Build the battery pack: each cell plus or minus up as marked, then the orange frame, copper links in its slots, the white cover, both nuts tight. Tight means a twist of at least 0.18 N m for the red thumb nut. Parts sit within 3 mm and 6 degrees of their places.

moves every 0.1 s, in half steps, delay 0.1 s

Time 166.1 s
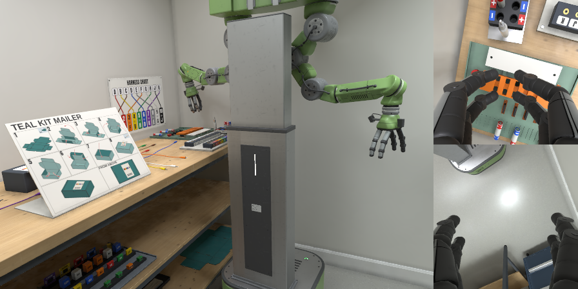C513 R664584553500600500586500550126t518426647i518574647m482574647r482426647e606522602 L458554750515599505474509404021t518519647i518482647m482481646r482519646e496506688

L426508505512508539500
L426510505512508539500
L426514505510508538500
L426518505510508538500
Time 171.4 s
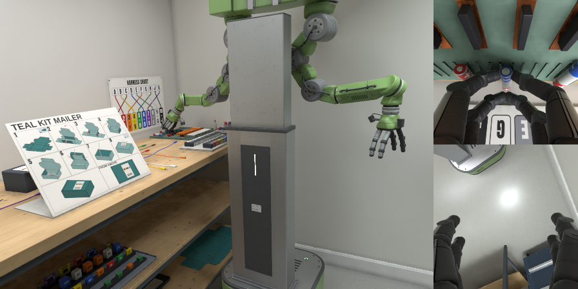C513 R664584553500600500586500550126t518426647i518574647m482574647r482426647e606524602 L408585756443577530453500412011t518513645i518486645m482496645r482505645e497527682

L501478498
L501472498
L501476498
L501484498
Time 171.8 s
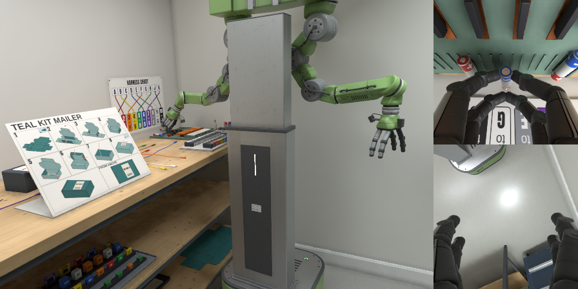C513 R664584553500600500586500550126t518426647i518574647m482574647r482426647e606524602 L408581756443577530453500412011t518513645i518486645m482496645r482505645e497526681

hold
hold
hold
L511490497500498494500
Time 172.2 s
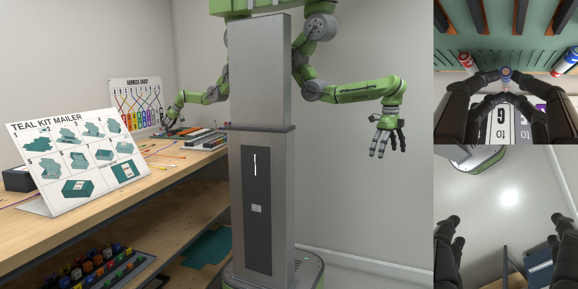C513 R664584553500600500586500550126t518426647i518574647m482574647r482426647e606524602 L408580756443577530453500412011t518513645i518486645m482496645r482505645e497526681

L522480496499494487500
Re500498500 L536470491500492484500e506500500
L546464490500490477500e507498498
L558462487500486471500
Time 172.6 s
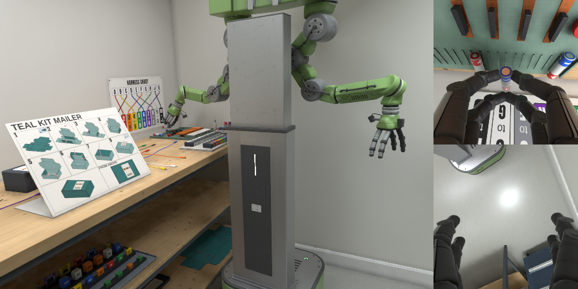C513 R664584553500600500586500550126t518426647i518574647m482574647r482426647e606523602 L414575754450582528457505410011t518513645i518486645m482496645r482505645e498526681

L564458484499484466500
L578460480499482458500
L589462478500478452500
L597466477500476446500
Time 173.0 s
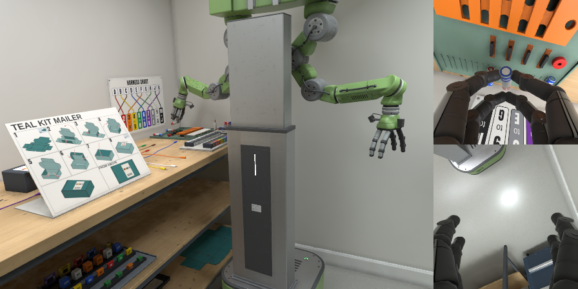C513 R664584553500600500586500550126t518426647i518574647m482574647r482426647e606523602 L430567751470593523472514405011t518513645i518486645m482496645r482505645e499523681

L602470476499476444500
L602474474499476444500
L605476472499476442500
L602478474499476442500
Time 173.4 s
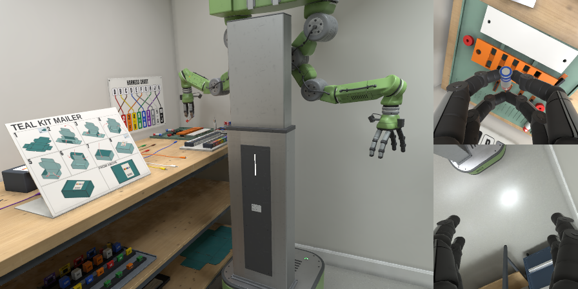C513 R664584553500600500586500550126t518426647i518574647m482574647r482426647e606523602 L453561746505598521497521402011t518513645i518486645m482496645r482505645e501517679

L602480474499476444500
L602486474499476444500e519484470
L602492474499476444500
L600502473499476444500
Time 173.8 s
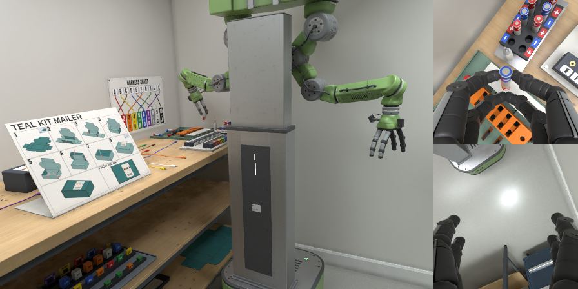C513 R664584553500600500586500550126t518426647i518574647m482574647r482426647e606523602 L476558741539589525523517404011t518513645i518486645m482496645r482505645e505512673

L600514473499476444500
L587528478500480452500
L564540484502484463500
L538546490500490477500
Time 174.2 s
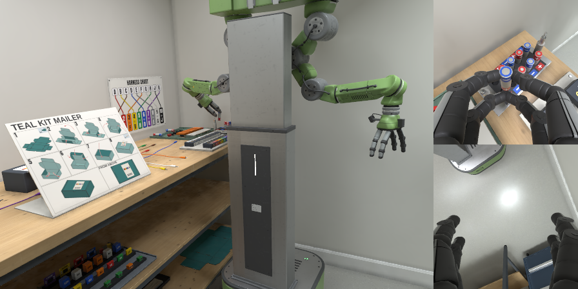C513 R664584552500600500586500550126t518426647i518574647m482574647r482426647e606523602 L496561736563570533542505409011t518513645i518486645m482496645r482505645e512513664

L516546496
L504536499
L500524500
hold
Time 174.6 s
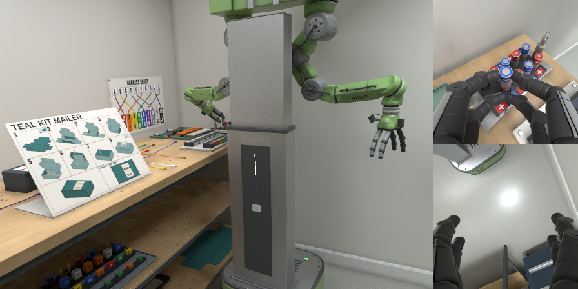C513 R664584553500600500586500550126t518426647i518574647m482574647r482426647e606523602 L499570736567566535545502410011t518513645i518486645m482496645r482505645e514517663

L501502498
hold
hold
L501502498501500498500
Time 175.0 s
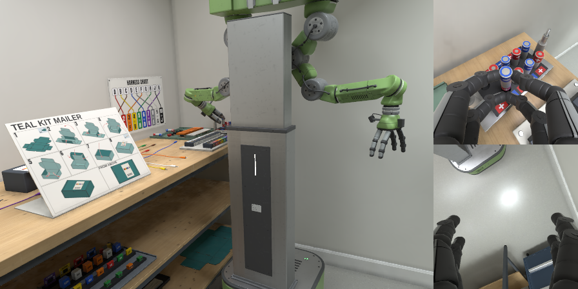C513 R664584552500600500586500550126t518426647i518574647m482574647r482426647e606523602 L499571736566566535545502411011t518513645i518486645m482496645r482505645e514517663

L499506498
L499510498501500498500
L499512498503500497500
L501516498
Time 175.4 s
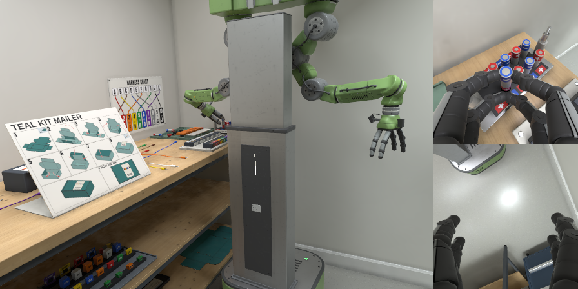C513 R664584553500600500586500550126t518426647i518574647m482574647r482426647e606523602 L499572735568565535544502410011t518513645i518486645m482496645r482505645e513518663

L501518498
L500520500
L500520500
L501518498
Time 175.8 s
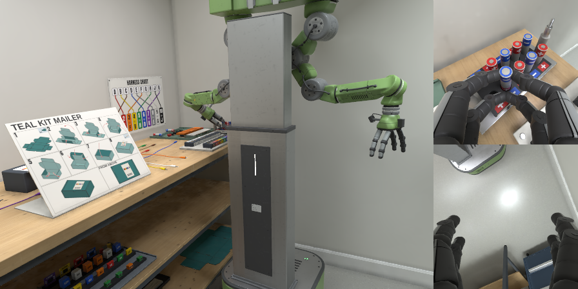C513 R664584553500600500586500550126t518426647i518574647m482574647r482426647e606523602 L499577736568564536545502410011t518513645i518486645m482496645r482505645e512520664

L501512498
hold
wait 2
Lt500485493i500523489m500522488r500478488
Lt500501500i500501500m500501500r500499500
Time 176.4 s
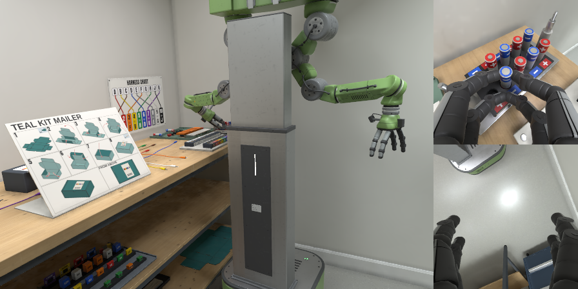C513 R664584553500600500586500550126t518426647i518574647m482574647r482426647e606523602 L499579735568564536545502411011t518513645i518486645m482496645r482505645e512520664

Li500499500m500499500r500501500
Lt500501500i500499500r500501500
Lt500501499i500498499m500499499r500501499
Lt500502499m500498499r500502499
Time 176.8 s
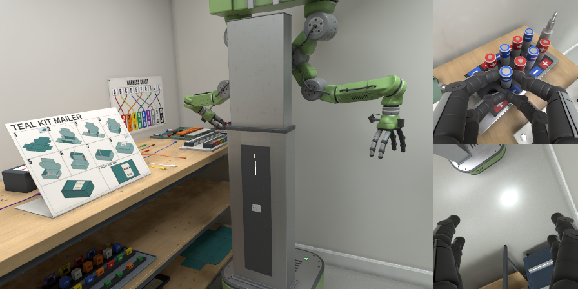C513 R664584553500600500586500550126t518426647i518574647m482574647r482426647e606523602 L499579735568564536545502411015t518516646i518484646m482493646r482507646e512520664

L500500500t500503500i500497500m500498500
Lm500497500r500503500
L501494498t500501501m500491501r500509501
L501484498i500500501m500491501r500509501
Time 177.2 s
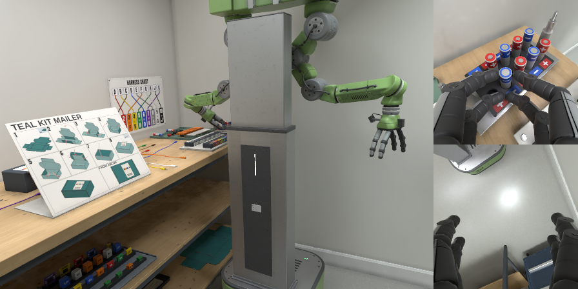C513 R664584552500600500586500550126t518426647i518574647m482574647r482426647e606523602 L499579735568564536545502411020t518518645i518482645m482491645r482509645e512520664

L496472499499500502500t500500501i500500501m500492501
L492458500499502504500r500504501
L473456499499506512500
L442460499500512525500
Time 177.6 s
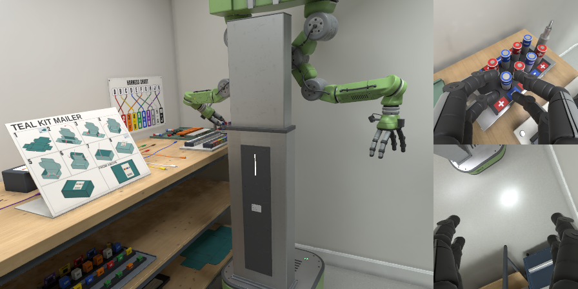C513 R664584553500600500586500550126t518426647i518574647m482574647r482426647e606523602 L498572735567566535544503410021t518519646i518481646m482482646r482518646e512517664

L416472498500520537500m500499500
L397484499500524546500
L386494500499526549500
L387498498499526551500
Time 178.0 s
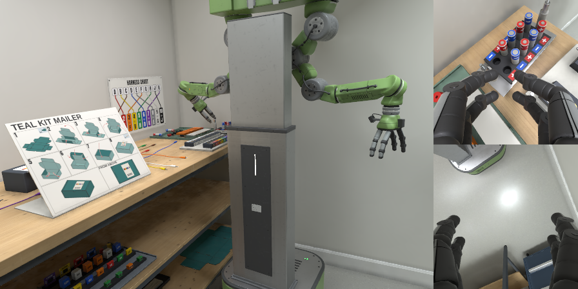C513 R664584552500600500586500550126t518426647i518574647m482574647r482426647e606523602 L478567735550583526527514405021t518519647i518481646m482481646r482519647e504514670

L389502497498526553500
L389504497500524554500
L387504498500526554500
L385506496500526554500
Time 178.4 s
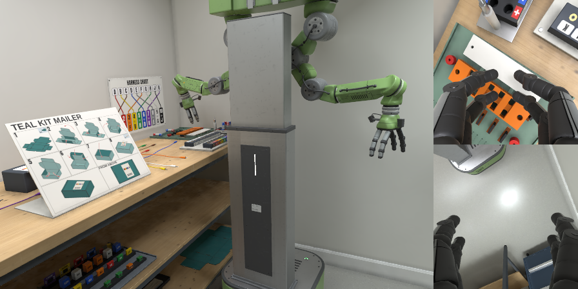C513 R664584553500600500586500550126t518426647i518574647m482574647r482426647e606523602 L455568734524595519505519402021t518519647i518481646m482481646r482519647e500516673

L385510496499526556500
L385512496499526556500
L387514496500526554500
L393516496500524552500
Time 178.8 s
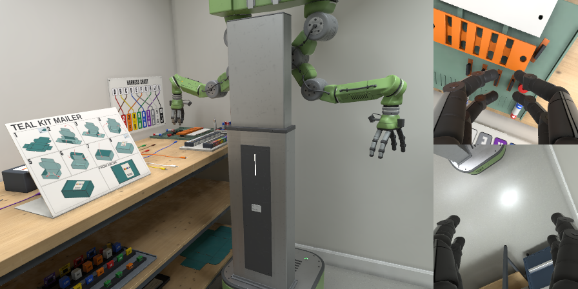C513 R664584553500600500586500550126t518426647i518574647m482574647r482426647e606523602 L429571734489598517479515403021t518519647i518481646m482481646r482519647e495520676

L406518495502522548500
L422518496501518542500
L443516497500514531500
L464510496501510521500
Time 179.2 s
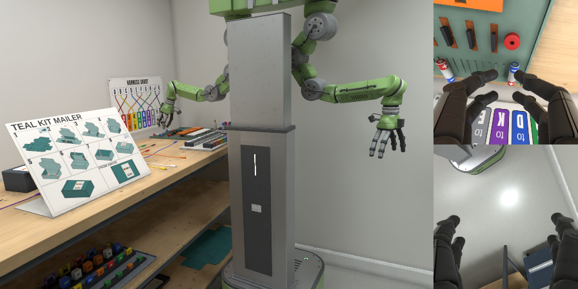C513 R664584553500600500586500550126t518426647i518574647m482574647r482426647e606523602 L406575733459589522459503409021t518519647i518481646m482481646r482519647e493525675

L480506497501504513500
hold
L500500500501500502500
hold
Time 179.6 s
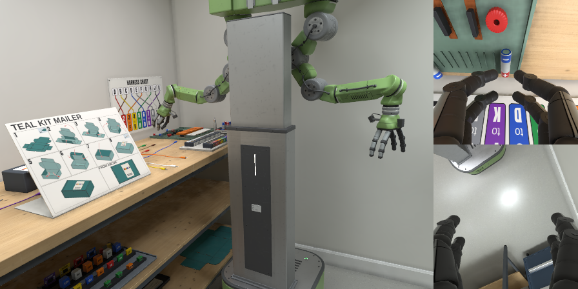C513 R664584553500600500586500550126t518426647i518574647m482574647r482426647e606523602 L401576733454585523456500410021t518519647i518481646m482481646r482519647e493526674

hold
L502508499
L502518499499502502500
L504528501
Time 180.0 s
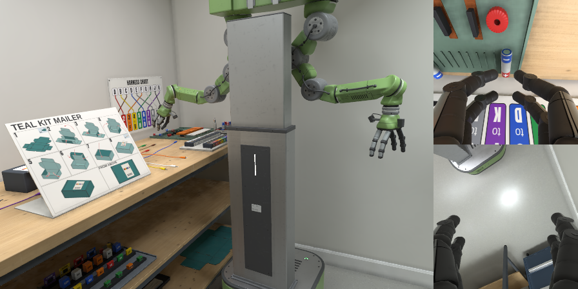C513 R664584553500600500586500550126t518426647i518574647m482574647r482426647e606523602 L401577733453585524456500410021t518519647i518481646m482481646r482519647e494526674

L504532501
L502530499
L502524499
L502516499
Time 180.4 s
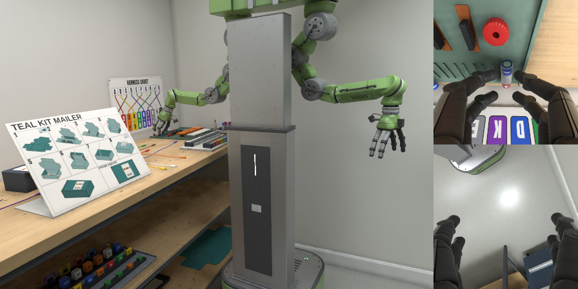C513 R664584553500600500586500550126t518426647i518574647m482574647r482426647e606523602 L402584733453585524455500411021t518519647i518481646m482481646r482519647e494527674

L500508500
hold
L502500499i500499501
L502500499t500497500i500501501m500502500r500497500
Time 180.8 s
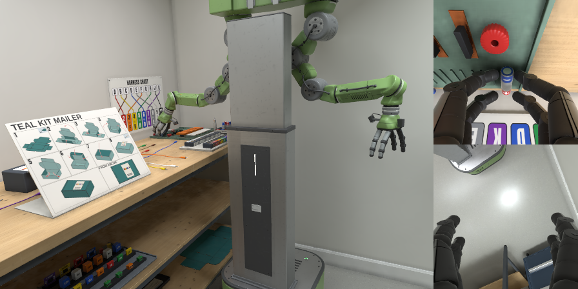C513 R664584552500600500586500550126t518426647i518574647m482574647r482426647e606523602 L402586733453585524455500411020t518519647i518482646m482481646r482519647e494527674

Lt500495500i500504500m500504500r500495500
Li500504500m500504500
Lt500501500i500505500m500504500r500495500
Li500505500m500504500r500495500
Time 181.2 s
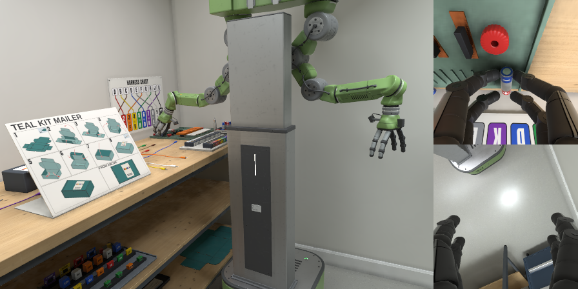C513 R664584552500600500586500550126t518426647i518574647m482574647r482426647e606523602 L402585733453585524455500411016t518517647i518484647m482485646r482514647e494528674

Li500505500m500504500r500495500
Li500506500m500504500r500495500
Li500506500m500505500r500495500
Li500502499m500505500r500495500
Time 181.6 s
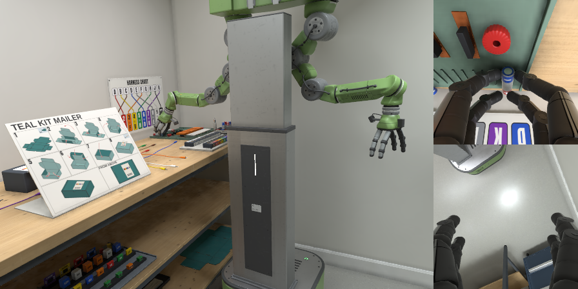C513 R664584553500600500586500550126t518426647i518574647m482574647r482426647e606523602 L402585734453585524455500411016t518519647i518487648m482489646r482509647e494528674

Lm500505500r500496500
Lm500505500
Lt500492497i500513495m500509496r500491495
Lt500480491i500530485m500525485r500474484
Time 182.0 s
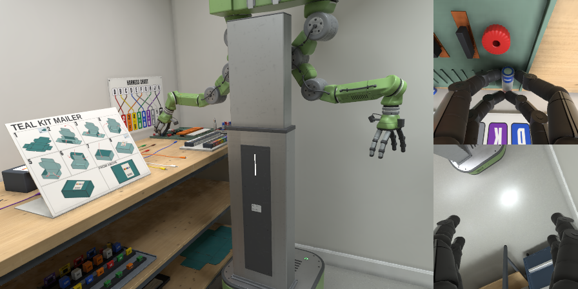C513 R664584553500600500586500550126t518426647i518574647m482574647r482426647e606523602 L402585733453585524455500411015t518518647i518487647m482493647r482506647e494528674

Lt500470484i500542473m500537472r500461471
Lt500469482i500544469m500539469r500460468
L501496498m500538470
L501490498
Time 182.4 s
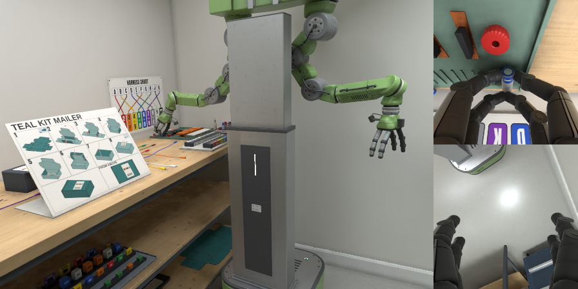C513 R664584553500600500586500550126t518426647i518574647m482574647r482426647e606523602 L402586733453585524455500411011t518516646i518489646m482495645r482504646e494528674

L500478500t501472485i500540473m500535474r500463472
L500472500t501478490i500533481m500528482r500470480
L502476499t500485494i500525488m500520489r500478488e501504498
L502484499t500486495i500523489m500518490r500481489
